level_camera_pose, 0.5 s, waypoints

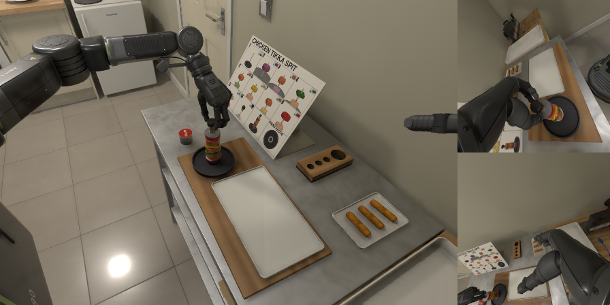R 239 171 207, -26 57 78, 95 29 10, 96, tips 15 -12 123, 21 106 124, 4 106 125, -13 107 122, -28 104 102. L -40 485 626, 0 100 0, -70 -1 72, 31, tips 16 -23 125, 24 -69 125, 6 -69 125, -10 -43 55, -22 -42 51. Camera 675, 1 70 72, 100 -2 0
R560543302474557578595529510096t500500500i500500500m500500500r500500500l500500500 L490621407500600500430499572031t500500500i500500500m500500500r500500500l500500500

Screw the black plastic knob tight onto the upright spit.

L490621406500600500400500495038t499502500i500496500m500494500r500503509l501502508
